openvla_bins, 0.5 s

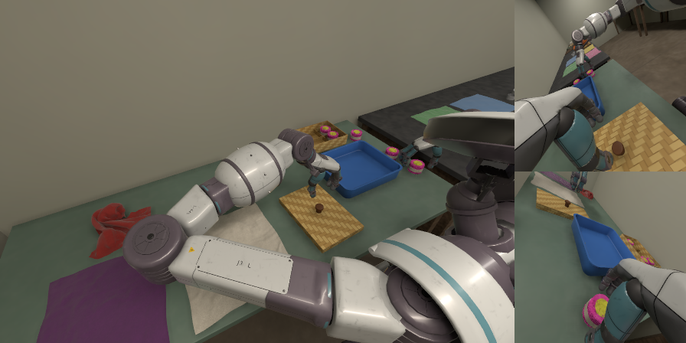R 724 -35 1106, 6 75 66, -97 -12 23, 84, tips 21 6 153, 30 110 154, 6 111 154. L 235 62 880, 6 76 65, -89 34 -32, 62, tips 21 -17 153, 30 -99 155, 6 -99 155. Base. Camera 773, -5 -76 -65

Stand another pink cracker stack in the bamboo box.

128 128 128 128 128 128 144 128 135 128 128 121 128 128 121 128 128 128 128 128 128 128 133 128 128 128 128 128 128 128 128 128 128 128 128
